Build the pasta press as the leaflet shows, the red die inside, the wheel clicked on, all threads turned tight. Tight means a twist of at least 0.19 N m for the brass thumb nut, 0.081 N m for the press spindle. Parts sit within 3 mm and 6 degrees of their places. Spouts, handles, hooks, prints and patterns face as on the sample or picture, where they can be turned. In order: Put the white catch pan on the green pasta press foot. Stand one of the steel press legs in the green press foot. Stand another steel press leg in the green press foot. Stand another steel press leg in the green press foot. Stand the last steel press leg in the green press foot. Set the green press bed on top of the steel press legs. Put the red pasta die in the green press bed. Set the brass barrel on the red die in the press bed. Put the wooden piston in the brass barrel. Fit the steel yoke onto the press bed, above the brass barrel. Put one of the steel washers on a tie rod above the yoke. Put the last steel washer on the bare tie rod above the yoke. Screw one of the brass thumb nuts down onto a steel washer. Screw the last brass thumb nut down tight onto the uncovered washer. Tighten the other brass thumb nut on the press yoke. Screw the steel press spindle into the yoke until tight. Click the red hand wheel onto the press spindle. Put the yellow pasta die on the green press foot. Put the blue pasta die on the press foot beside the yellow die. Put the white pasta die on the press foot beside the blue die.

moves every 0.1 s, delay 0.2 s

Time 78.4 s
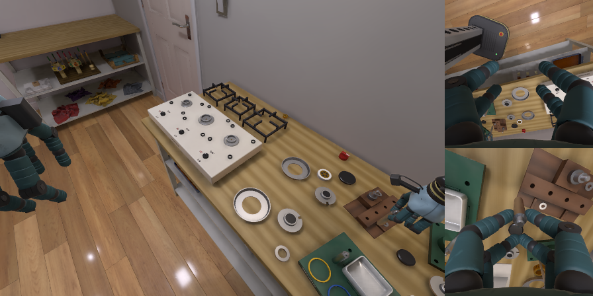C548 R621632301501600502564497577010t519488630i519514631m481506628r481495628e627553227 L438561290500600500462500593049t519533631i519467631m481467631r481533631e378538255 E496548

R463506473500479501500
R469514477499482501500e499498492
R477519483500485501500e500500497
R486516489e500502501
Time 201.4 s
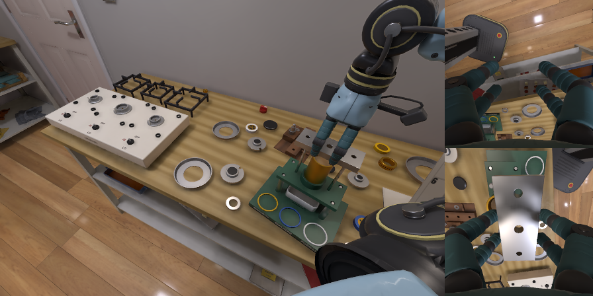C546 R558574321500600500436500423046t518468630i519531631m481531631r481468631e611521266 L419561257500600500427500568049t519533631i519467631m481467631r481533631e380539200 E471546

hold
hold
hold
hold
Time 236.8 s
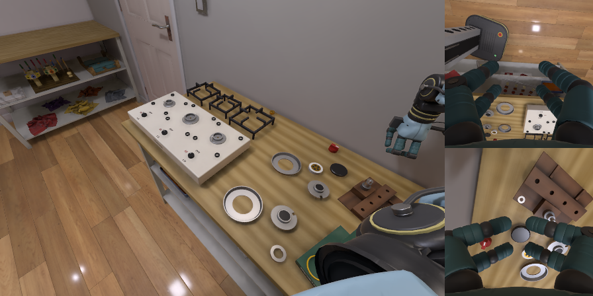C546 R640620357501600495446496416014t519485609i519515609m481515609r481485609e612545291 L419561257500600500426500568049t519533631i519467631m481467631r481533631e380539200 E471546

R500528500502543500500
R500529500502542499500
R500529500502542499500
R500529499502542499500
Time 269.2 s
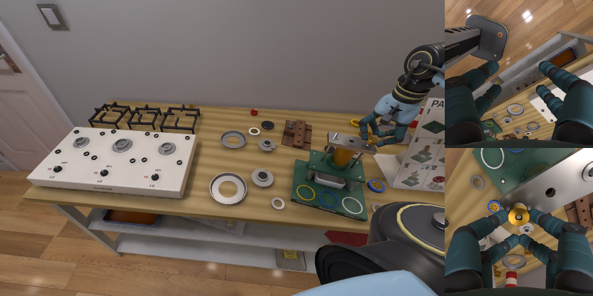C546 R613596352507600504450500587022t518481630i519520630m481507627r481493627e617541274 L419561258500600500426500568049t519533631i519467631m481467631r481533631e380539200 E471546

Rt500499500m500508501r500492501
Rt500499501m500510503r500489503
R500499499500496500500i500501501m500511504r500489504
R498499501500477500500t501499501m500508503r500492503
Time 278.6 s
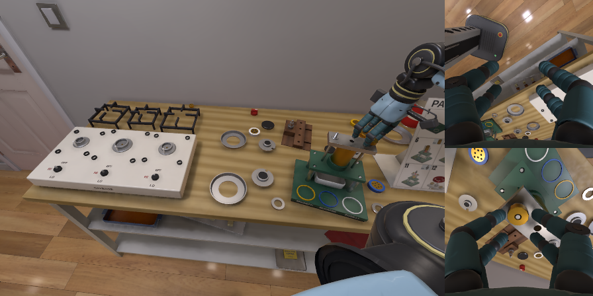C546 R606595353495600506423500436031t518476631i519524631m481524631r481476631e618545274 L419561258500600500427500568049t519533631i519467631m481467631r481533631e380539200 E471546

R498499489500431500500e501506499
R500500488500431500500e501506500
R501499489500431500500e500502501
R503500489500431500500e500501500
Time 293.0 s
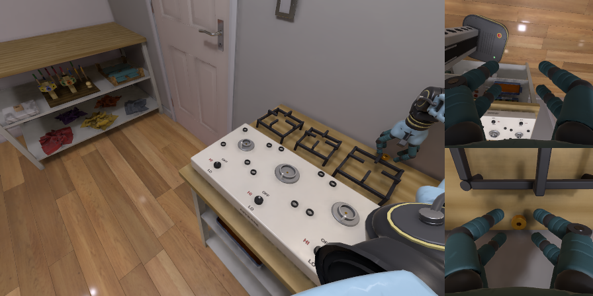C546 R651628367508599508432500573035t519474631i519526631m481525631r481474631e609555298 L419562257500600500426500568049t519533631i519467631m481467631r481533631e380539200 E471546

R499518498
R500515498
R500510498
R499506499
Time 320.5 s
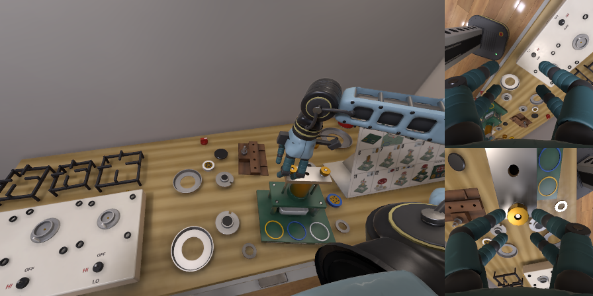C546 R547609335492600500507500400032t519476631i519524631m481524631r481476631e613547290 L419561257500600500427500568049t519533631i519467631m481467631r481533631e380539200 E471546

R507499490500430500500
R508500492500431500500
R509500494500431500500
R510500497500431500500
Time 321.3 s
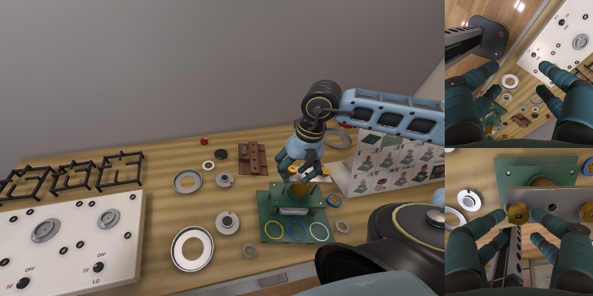C546 R552609330501600492599500515032t519476631i519524631m481524631r481476631e613548290 L419562257500600500426500568049t519533631i519467631m481467631r481533631e380540200 E471546

R507500506500430500500
R506500507500431500500e500502500
R504499508500431500500e500502500
R502499509500431500500e501504500
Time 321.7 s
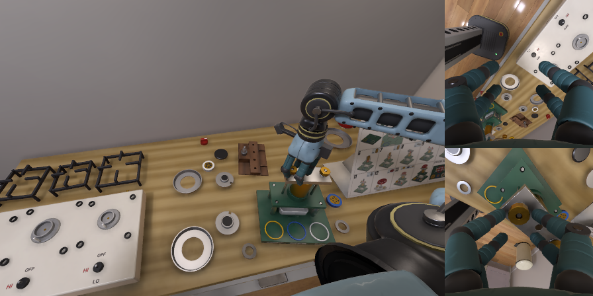C546 R555609332507600495555500583032t519476631i519524631m481524631r481476631e613548290 L419562257500600500426500568049t519533631i519467631m481467631r481533631e380540200 E471546

R500499509500431500500t500504500i500496500m500495500r500504500
R498500509500431500500
R496500508500434499500t500504500i500496500m500495500r500504500
R496499505501453500500t500504500i500496500m500495500r500504500
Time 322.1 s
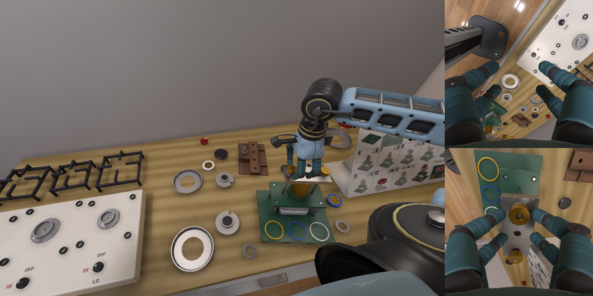C546 R556609336508600502476500597028t519478631i519522631m481522631r481478631e613548290 L419562257500600500427500568049t519533631i519467631m481467631r481533631e380539200 E471546

Rt500504500i500496500r500504500
R499499499500492500500t500505499i500492498m500492498r500507498
Rt500516493i500474488m500476488r500524489
R500500499t500525487i500461476m500465477r500535478
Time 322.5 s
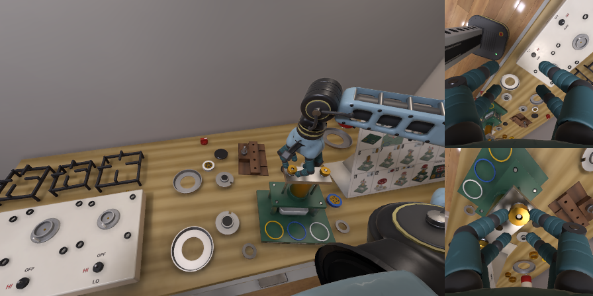C546 R555609338506600506432500573022t519481631i519520631m481516631r481483631e613548290 L419562257500600500426500568049t519533631i519467631m481467631r481533631e380539200 E471546

R500499498500504500500t500522489i500465480m500475484r500525485
R502499496501523500500t500518491i500469483m500484490r500517490
R504499493501545500500t500517492i500471485m500485491r500515491
R504499490500562500500t500516493i500472486m500486492r500514492
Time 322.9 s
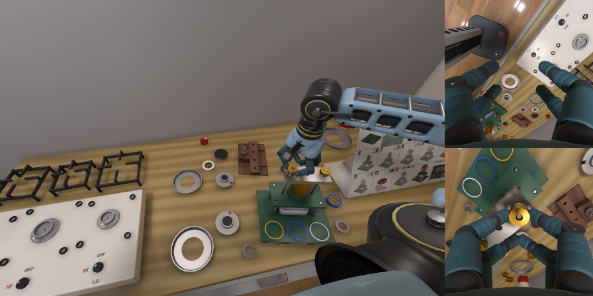C546 R555609338506600506433500574018t519484630i519518630m481504626r481494626e613548290 L419562257500600500426500568049t519533631i519467631m481467631r481533631e380539200 E471546

R503499489500568501500t500517493r500515492
R501499488500569501500i500470484m500485491r500515491
R499499488500569500500
R497499489500569500500
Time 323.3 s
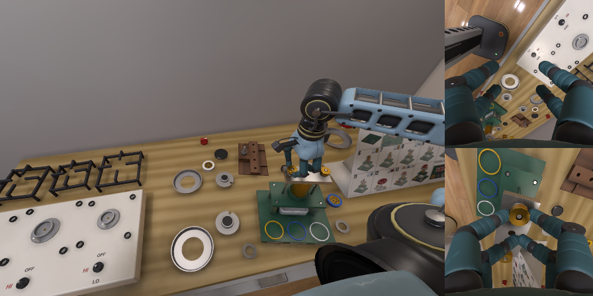C546 R556609335508600501497500600018t519483630i519518630m481505626r481494626e613548290 L419562257500600500426500568049t519533631i519467631m481467631r481533631e380539200 E471546

R495499490500570500500i500471485e501505501
R493499491500570500500e501504500
R492499493500570501500
R491499495500569501500
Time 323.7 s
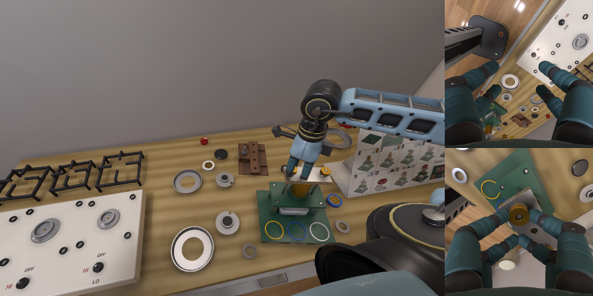C546 R555609331506600495572499570018t519483630i519518630m481505626r481494626e614549290 L419562257500600500426500568049t519533631i519467631m481467631r481533631e380539200 E471546

R491499497500569500500
R490499498500569500500
R490499500500570500500
R491499503501570501500
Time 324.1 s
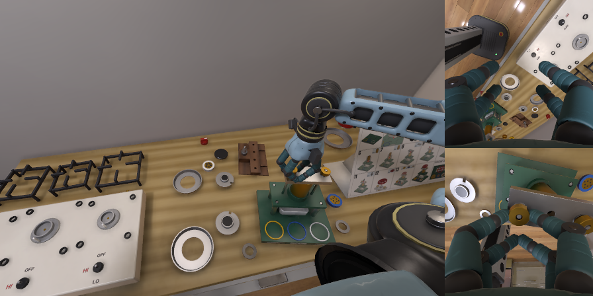C546 R551609330500600492600500495018t519483630i519518630m481505626r481494626e613548290 L419562257500600500426500568049t519533631i519467631m481467631r481533631e380539200 E471546

R492499504500570501500
R494499506500569500500
R495499507500569500500
R497499508500570500500e500503501
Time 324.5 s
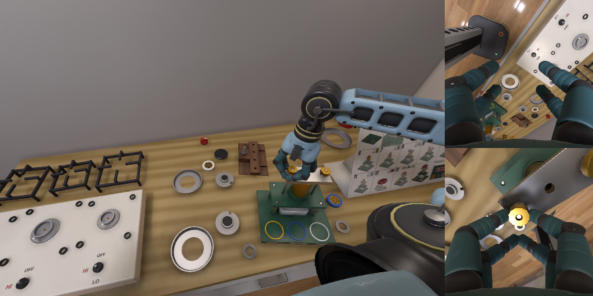C546 R548609332493600495563500423018t519483630i519518630m481505626r481494626e613548290 L419562257500600500427500568049t519533631i519467631m481467631r481533631e380539200 E471546

R499499509501570500500
R501499509501570500500
R503499508501569500500
R505499507500569501500
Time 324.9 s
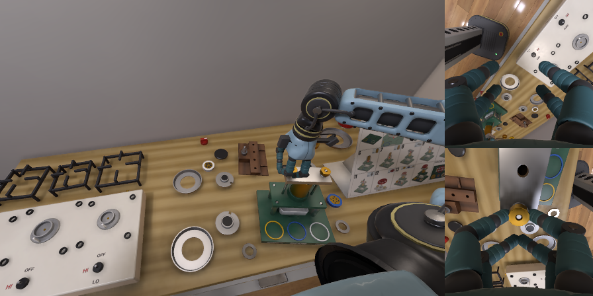C546 R547609335492600501486500401018t519483630i519518630m481505626r481494626e613548290 L419562257500600500427500568049t519533631i519467631m481467631r481533631e380539200 E471546

R507499506500569501500
R508499504500570500500
R509499502500570500500t500513495i500478490m500489494r500511494
R510499500500570500500t500504498i500492497m500496498r500504498
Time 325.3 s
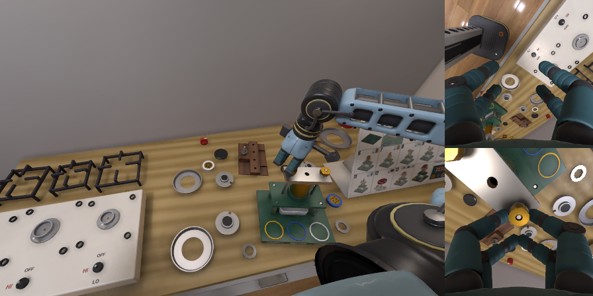C546 R549609338495600507418500443018t519483630i519518630m481505626r481494626e613547290 L419562257500600500426500568049t519533631i519467631m481467631r481533631e380539200 E471546

R510499499500566500500t500499500i500501500m500501500r500499500e500503501
R507499498500547500500t500497500i500503500m500503500r500497500
Rt500496500i500505500m500504500r500496500
hold
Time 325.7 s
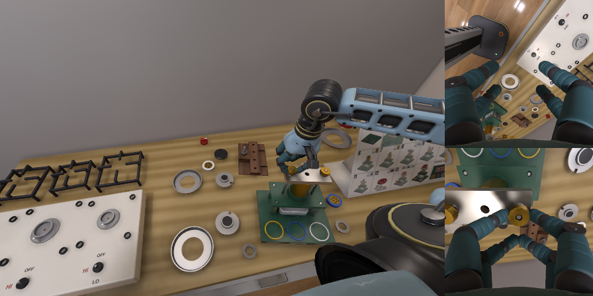C546 R552609339502600508402500520022t519481630i519520631m481506627r481492627e613548290 L419562257500600500426500568049t519533631i519467631m481467631r481533631e380539200 E471546

Ri500501500m500509502r500493502
Ri500501500m500511503r500490503
R500499499500496500500t500499501m500511504r500490504
R497499499500477500500m500508503r500492503
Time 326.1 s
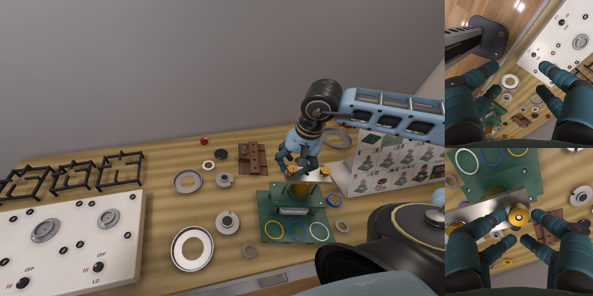C546 R553609339503600508406500533029t519478630i519523630m481512627r481487627e613548290 L419562257500600500427500568049t519533631i519467631m481467631r481533631e380539200 E471546

R493499499501455500500t500499501m500506502r500495502
R491500499501439500500r500497501
R490500497500433500500r500498500
R491500495500431499500
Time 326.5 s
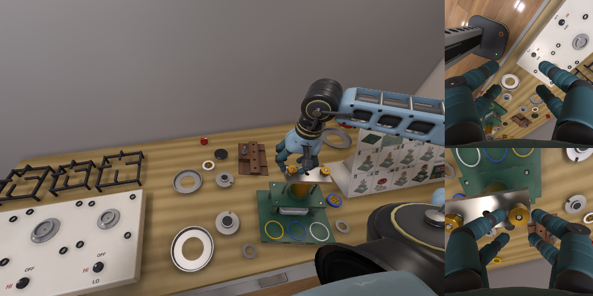C546 R551609339500600509400500501031t519476631i519523631m481522631r481478631e613548290 L419562257500600500427500568049t519533631i519467631m481467631r481533631e380539200 E471546

R492499493500430499500m500501500r500499500
R493499492500430500500
R495499491500431500500
R496500489500431500500e500503501
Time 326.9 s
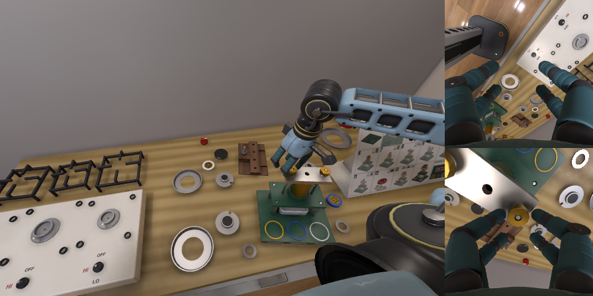C546 R548609338494600506431500428031t519476631i519524631m481524631r481477631e613547290 L419562257500600500426500568049t519533631i519467631m481467631r481533631e380539200 E471546

R499500489500431500500e501504500
R501499488500430500500
R503499489500430500500
R505499489500430500500
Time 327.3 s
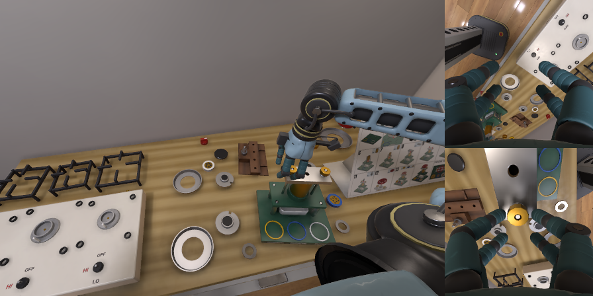C546 R547609334492600500507500400031t519476631i519524631m481524631r481476631e613548290 L419562257500600500426500568049t519533631i519467631m481467631r481533631e380539200 E471546

R507500491500431500500
R508500493500431500500
R509500495500431500500
R510499496500431500500
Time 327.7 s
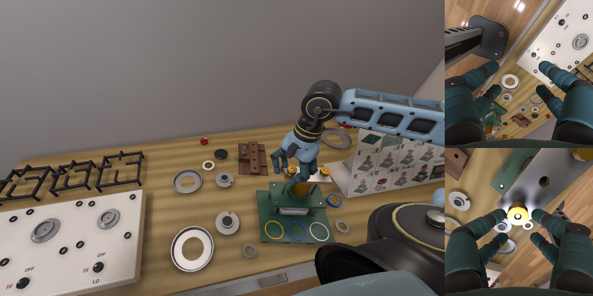C546 R549609331495600494578500438031t519476631i519524631m481524631r481476631e613548290 L419562257500600500426500568049t519533631i519467631m481467631r481533631e380540200 E471546

R511499498500431500500
R511499500500430500500
R510500503500430500500e500503501
R509499505500430499500e500505502
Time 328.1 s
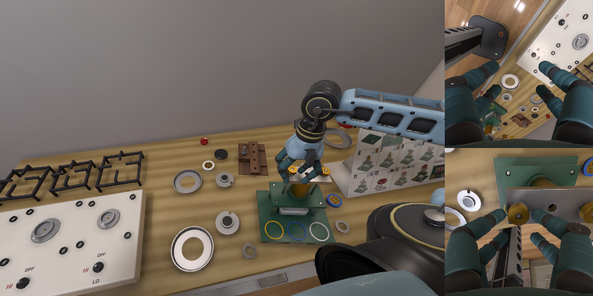C546 R552609330501600492599500515031t519476631i519524631m481524631r481476631e613547290 L419562257500600500426500568049t519533631i519467631m481467631r481533631e380540200 E471546

R507499506500431499500
R505499508500431500500
R503500509500431500500
R502500509500431500500
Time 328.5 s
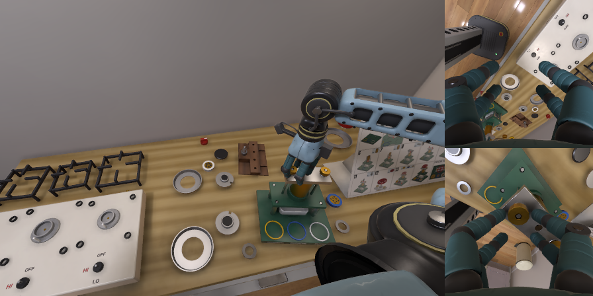C546 R555609332507600495555500583031t519476631i519524631m481524631r481476631e613549290 L419562257500600500427500568049t519533631i519467631m481467631r481533631e380540200 E471546

R500500509501431500500t500505500i500496501m500495500r500505500
R498499508500430500500
R496499508500434500500t500505500i500496500m500495500r500505500
R497499505500453499500t500504500i500495500m500495500r500505500
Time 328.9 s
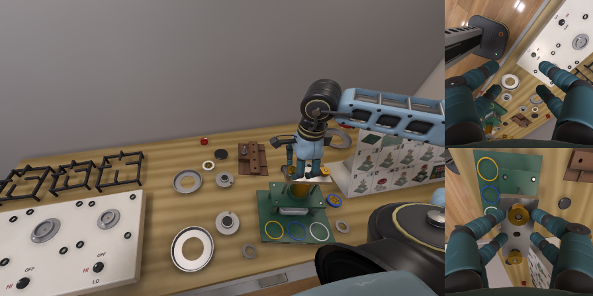C546 R556609336508600502476500597027t519479631i519522631m481522631r481478631e613548290 L419562257500600500426500568049t519533631i519467631m481467631r481533631e380540200 E471546

Rt500509497i500486496m500487496r500513496
Rt500519491i500471486m500473486r500527486
Rt500525487i500464478m500468480r500532480
Rt500520490i500469483m500482489r500518489
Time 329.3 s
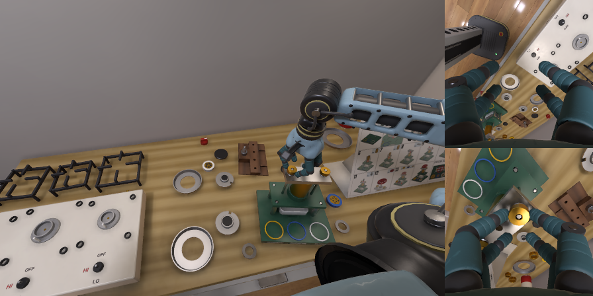C546 R555609338507600506431500573020t519482631i519519631m481512629r481488629e613548291 L419562257500600500426500568049t519533631i519467631m481467631r481533631e380540200 E471546

R500499499500504501500t500516493i500474487m500489494r500511494
R502499496500523501500t499515494i500476489m500490495r500510495
R504499493500545500500r500509495
R504499490500561500500m500490495r500510495
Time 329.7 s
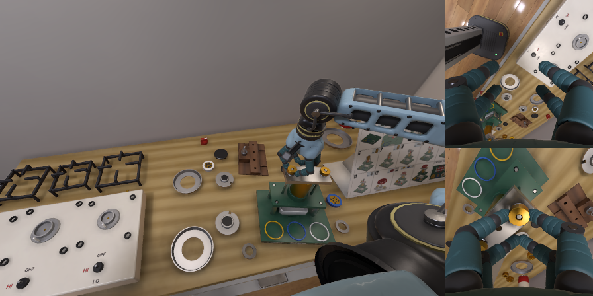C546 R555609338506600506433500575018t519483630i519518631m481506626r481495626e613548290 L419562257500600500426500568049t519533631i519467631m481467631r481533631e380540200 E471546

R503499489500567500500t500515494e500504501
R501499489500569500500
R499499489500570500500
R497499489500570500500
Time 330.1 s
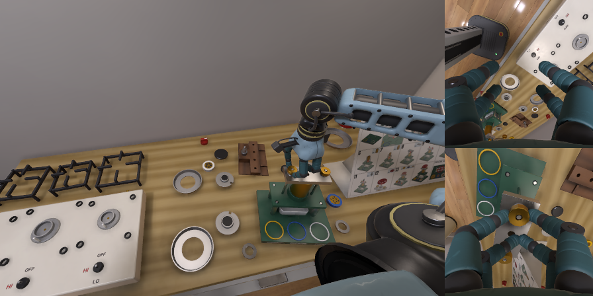C546 R556609335508600501497500600019t518483630i519518631m481506626r481495626e614548290 L419562257500600500427500568049t519533631i519467631m481467631r481533631e380540200 E471546

R495499490500570500500
R493499491500569500500
R492499493500569501500
R491499495500569501500
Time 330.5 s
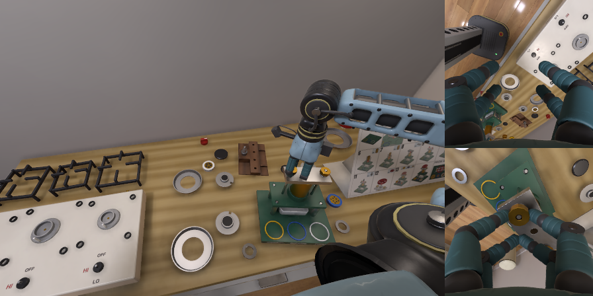C546 R555609332506600494572500570019t518483630i519518631m481506626r481494626e613548290 L419562257500600500426500568049t519533631i519467631m481467631r481533631e380540200 E471546

R490499497500570500500
R490499499500570500500
R490499501500570500500
R491499502501569500500e501502499
